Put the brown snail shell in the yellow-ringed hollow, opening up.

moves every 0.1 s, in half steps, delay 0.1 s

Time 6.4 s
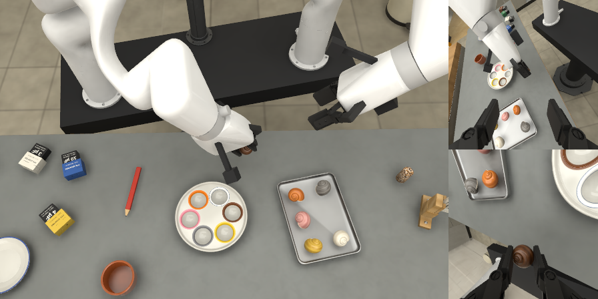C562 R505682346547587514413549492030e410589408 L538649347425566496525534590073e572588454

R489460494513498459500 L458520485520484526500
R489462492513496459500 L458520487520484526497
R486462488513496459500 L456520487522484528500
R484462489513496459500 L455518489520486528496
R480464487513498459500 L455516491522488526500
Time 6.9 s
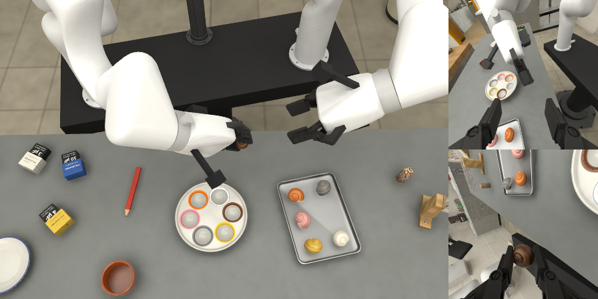C562 R502671344574563524435576496030e406588411 L527654343412548495506520598065e567588446

R478468486513498459500 L453516492522490526497
R474470486513496459500 L453512492522490526500
R474474484512496461500 L452512494522490526500
R478480486509498467500 L462508498521492522500
R485488492508498475500 L476508498516494517500
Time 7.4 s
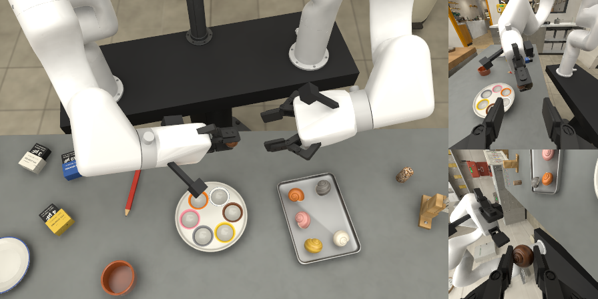C562 R496663340590532530465594504030e405589407 L515658341404529495494500600060e561589438

R492494497506498485500 L490502498
R498500500503498494500 L496502499503500505500
hold
L502500500500500500500
hold
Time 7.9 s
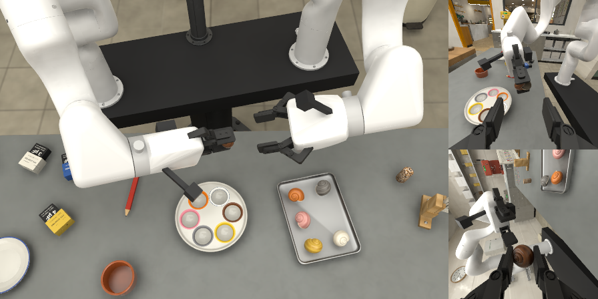C562 R495662340592523532474596506030e405590403 L513659341403523495493494600060e559589434

hold
L476506498
L452510496
L434514497
L442512497
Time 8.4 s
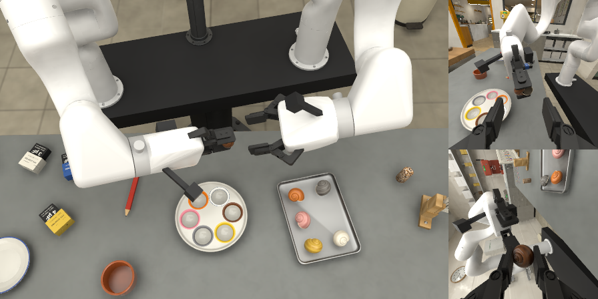C562 R495662340592523532474596506030e405590403 L507660341403523495493494600060e558590434

L456510497
L465506501
L486504498
hold
hold
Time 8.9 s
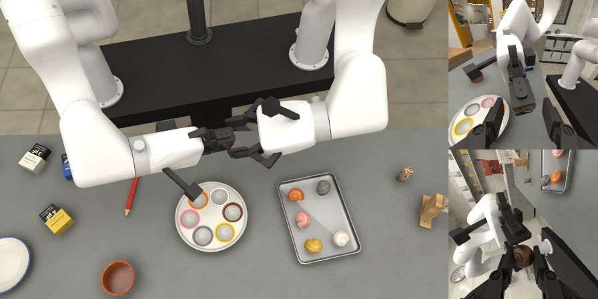C562 R495662340592523532474596506030e405590403 L498662340403523495493494600060e555590433

L500500500500500500473
hold
hold
hold
R500500500 L500500500
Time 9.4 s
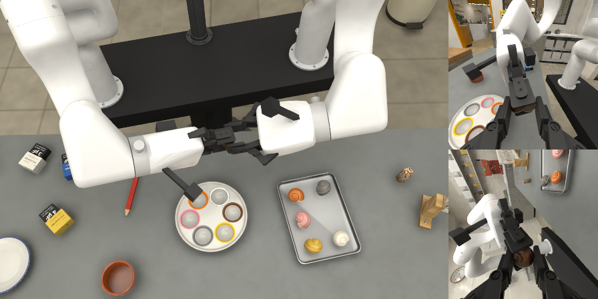C562 R495662340592523532474596506030e405590403 L498662340403523495493494600038e555590433

hold
L500500500500500500494
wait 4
R500500500500500500515
hold
hold
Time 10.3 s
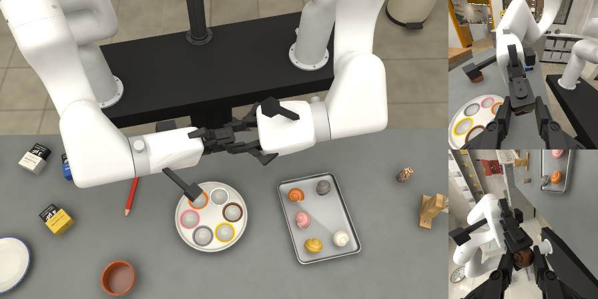C562 R495662340592523532474596506032e405590403 L498662340403523495493494600037e555590433

hold
R486496496500500500503
R463490488
R435480475500500500503 L499500496499502496500
R416472470 L498502488494508487500
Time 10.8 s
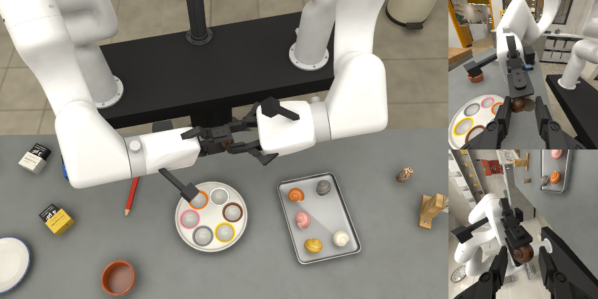C562 R492661339592523532474596506049e404589403 L498662340403523495493494600037e555590433

R406462467500500500504 L494506475491512480500
R404456466 L493508468488516474500
R416458470 L492510462487520469500e462514470
R439468478 L494508461485520467500
R465480488 L492512462487520468500
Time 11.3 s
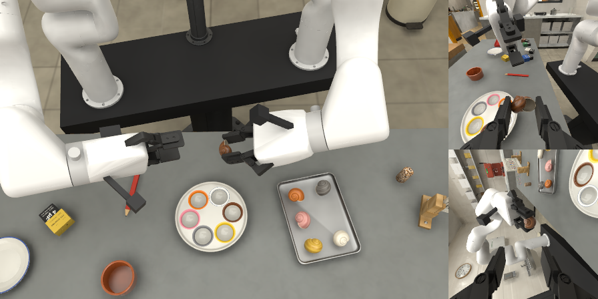C562 R469652331592523531473596506056e400589405 L497663334408540502504503600037e550592428

L494510463487520469500
R498498500500498500503 L492512462487520469500
R500500500 L494512461485520467500
L496512461485520467500
L494512461485520469500
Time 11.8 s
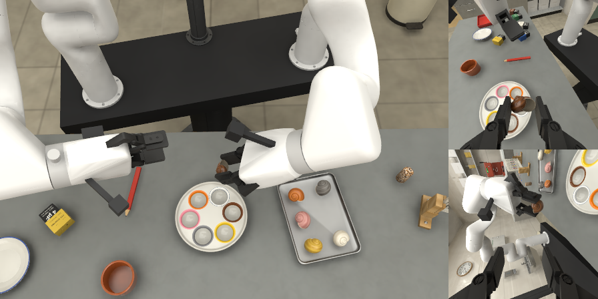C562 R465650329592523532473596506059e399589405 L495666324425565512524511596037e541598420

L494514463487520469500
L496514463487518468500
L496514463485518467500
L494518463485520467500
L494520465485520469500
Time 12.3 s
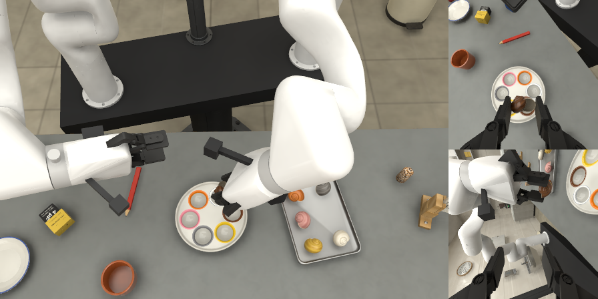C562 R465650329592523532473596506059e399589404 L494670314448585513544513589037e534605412

L496522465485520469500
R500500500 L496522465485520469500
L495526467487520468500e467544478
L499530471487520468500
L498534477485520469500
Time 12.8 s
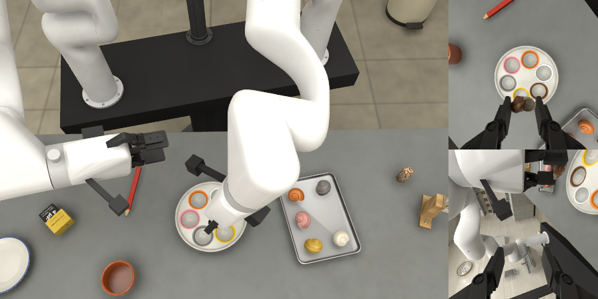C562 R465650329592523532473596506059e399589404 L493675305476597509562508578037e527615404

L499530484486518471500
L497524491488514476500
L501514494493508483500
hold
hold
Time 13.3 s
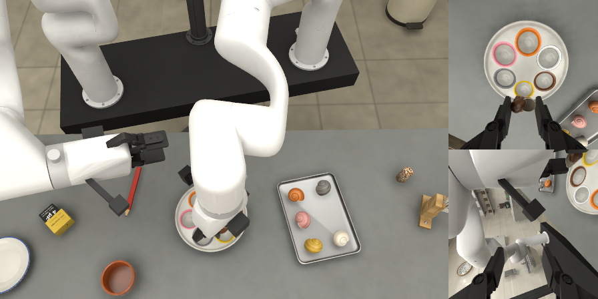C562 R465650329592523532473596506059e399589404 L493682302499600501574500568037e521621404

hold
hold
L502514502
L502528500
L502540500
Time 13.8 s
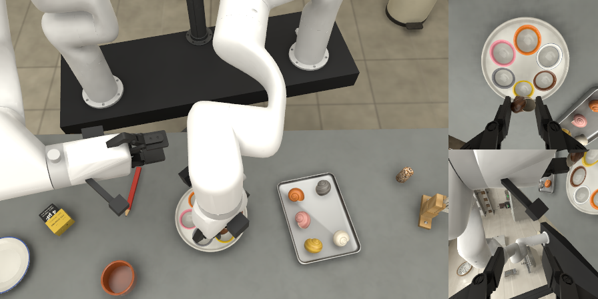C562 R465650329592523532473596506059e399589404 L493684301500600501574500568037e520621404

L500538500
L500532500
L500526500
L500518500
L500512500
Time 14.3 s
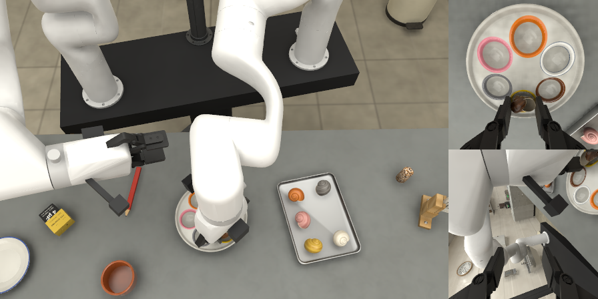C562 R465650329592523532473596506059e399589404 L494692301500600501574500568037e519623404

hold
hold
L500502500500502500510
L500502500500502500506
L500502500500500500500
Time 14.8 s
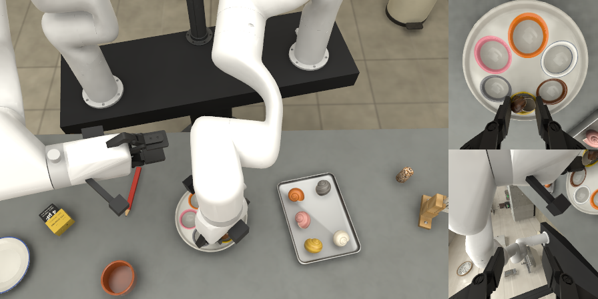C562 R465650329592523532473596506059e399589404 L494693301500600500574500567042e519623405

hold
L500496500
L500478500e497498504
L500454502500500500509
L503428509
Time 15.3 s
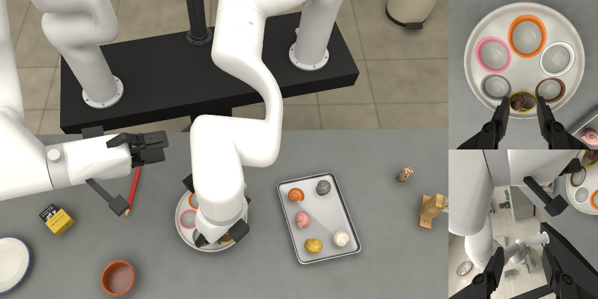C562 R465650329592523532473596506059e399589404 L494691301500600500574500567044e519622405

L511420520500500500522
L518422537
L520432550500500500514
L521454546
L517472533e503472533
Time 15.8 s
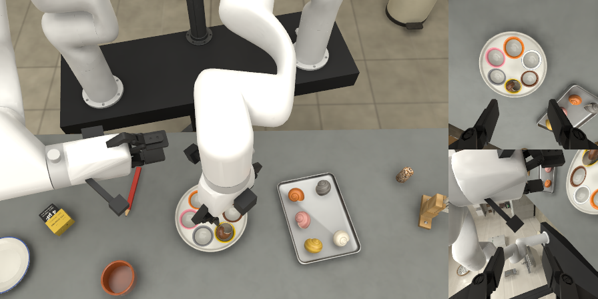C562 R465650329592523532473596506059e399589404 L497672310499600499574501567075e522612412

L507488517
hold
hold
hold
hold
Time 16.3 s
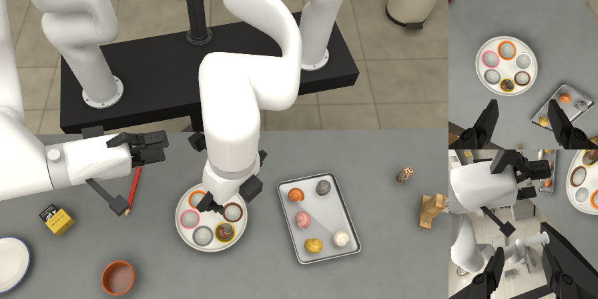C562 R465650329592523532473596506059e399589404 L499669313500600500574500567075e522608417

hold
L500500500
hold
hold
hold
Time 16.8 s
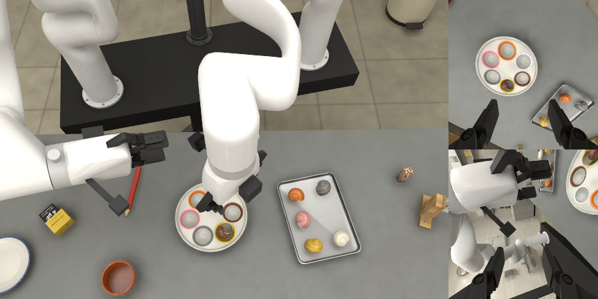C562 R465650329592523532473596506059e399589404 L499670313500600500574500567075e522609417

hold
hold
hold
hold
hold
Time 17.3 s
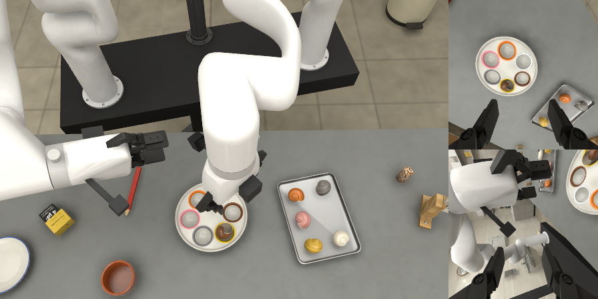C562 R465650329592523532473596506059e399589404 L499670313500600500574500567075e522609417

done
